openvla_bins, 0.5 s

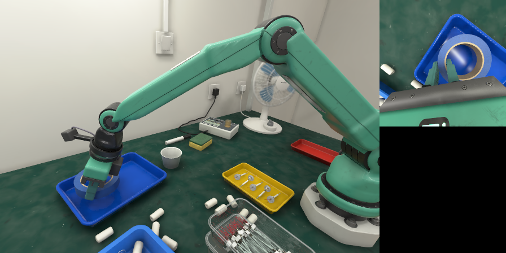R -247 163 479, -42 83 37, -13 -46 88, 19. Camera 409, 6 -91 -41

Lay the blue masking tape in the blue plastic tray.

127 144 135 128 128 128 0
